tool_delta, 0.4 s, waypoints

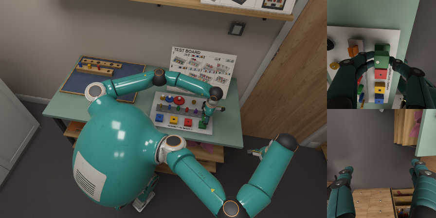R 448 811 301, 0 100 0, 17 0 98, 126, tips 0 -75 146, 12 74 147, -12 74 147. L 295 935 633, 0 100 2, -16 2 -99, 26, tips 0 22 145, 12 -21 146, -12 -21 146. Base. Camera 1824, 4 80 60, 100 -5 0

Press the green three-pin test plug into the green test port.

R500500500i500500500m500500500 L500500503500500500485t500476490i500520493m500520493 B500500500
